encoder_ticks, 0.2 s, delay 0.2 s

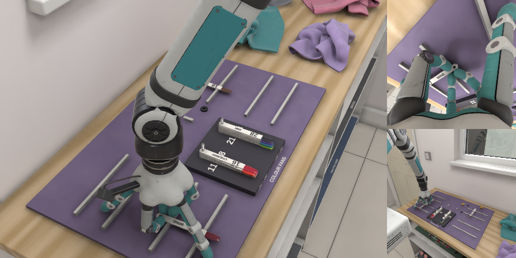R joints -24 56 95 0 29 119, 560 220 15, 0 -1 -100, -8 -100 1, 12, tips 0 -13 132, 107 -35 135, 7 11 133, -9 13 131, -107 -35 135. Torso joints 753. Base. Camera 301 686 713, 30 -68 -67, -92 -40 1
1778,2690,3124,2043,2380,3400,12,0,-13,132,107,-35,135,7,11,133,-9,13,131,-107,-35,135,753,0,0,2048

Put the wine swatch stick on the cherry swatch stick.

1801,2614,3183,2081,2385,3343,0,0,-9,130,105,-34,137,7,8,131,-8,11,131,-99,-32,140,753,0,0,2048
